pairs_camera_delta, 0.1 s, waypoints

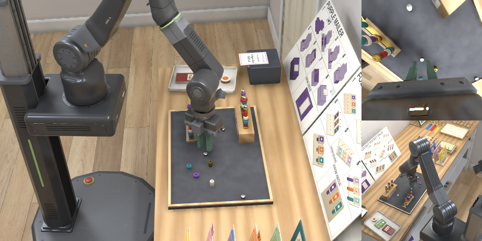R 75 75 1766, 6 77 64, 81 33 -48, 22. Camera 1244, -6 -77 -64

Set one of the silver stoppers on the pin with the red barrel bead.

position x=+2 y=+16 z=+13 rotation rx=-0.1 ry=-0.3 rz=-0.2
